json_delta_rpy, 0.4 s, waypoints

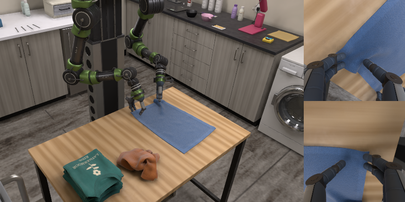R 326 -74 853, -1 0 -100, -99 -12 1, 39, tips 0 -29 145, 12 27 146, -12 28 146. L 311 122 860, 21 -16 -97, 72 -64 26, 39, tips 0 29 146, 12 -27 146, -12 -27 147. Base. Camera 1392 -951 1851, -61 57 -56, 66 75 5

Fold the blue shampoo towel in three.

{"right": {"position": {"x": 0.4, "y": 1.5, "z": -14.3}, "rotation": {"roll": 0.1, "pitch": 0.6, "yaw": 1.1}, "thumb": {"thumb_x": 0.0, "thumb_y": -0.3, "thumb_z": -0.1}, "index": {"index_x": 0.0, "index_y": 0.6, "index_z": 0.2}, "middle": {"middle_x": 0.0, "middle_y": -0.1, "middle_z": 0.1}}, "left": {"position": {"x": 0.7, "y": -1.1, "z": -14.1}, "rotation": {"roll": -0.8, "pitch": 1.0, "yaw": 1.5}, "thumb": {"thumb_x": 0.0, "thumb_y": 0.6, "thumb_z": -0.1}, "index": {"index_x": 0.0, "index_y": -0.2, "index_z": 0.1}, "middle": {"middle_x": 0.0, "middle_y": -0.3, "middle_z": 0.0}}, "base": {"forward": -0.1, "left": -0.1, "turn_left": 0.0}}
